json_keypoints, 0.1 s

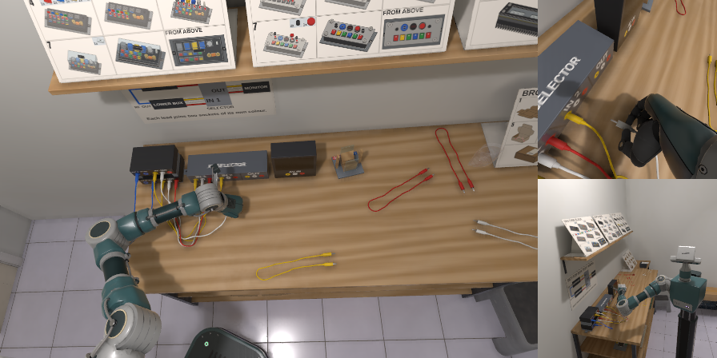R 128 -618 40, 48 -1 -88, -81 -39 -44, 1, tips 18 35 106, 19 56 108, 6 45 63, -10 43 56, -22 42 51. Base. Camera -319 -303 1276, 25 -34 -91, -91 -41 -10
{"arm": {"points": [69.7, -616.8, 145.4, 136.2, -614.1, 44.9, 119.0, -622.5, 35.6], "thumb": [18.1, 34.5, 105.9], "index": [18.6, 56.1, 107.7], "middle": [6.4, 45.5, 62.6], "ring": [-10.1, 42.6, 55.9], "little": [-21.9, 41.8, 50.6]}, "base": [0.0, 0.0, 0.000]}

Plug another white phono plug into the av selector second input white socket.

{"arm": {"points": [81.4, -637.0, 134.7, 147.0, -635.8, 33.8, 130.7, -643.6, 25.1], "thumb": [18.7, 38.7, 103.8], "index": [19.2, 50.9, 104.7], "middle": [6.4, 45.6, 62.7], "ring": [-10.5, 42.1, 55.8], "little": [-21.3, 41.0, 51.3]}, "base": [0.1, -0.1, 0.000]}
